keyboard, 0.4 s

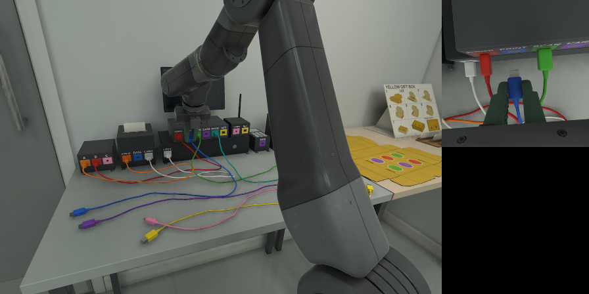R -99 282 750, -13 93 34, 94 0 34, 15. Base. Camera 1195, 1 39 92, 100 -3 0

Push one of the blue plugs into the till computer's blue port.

> a6 w22 x15
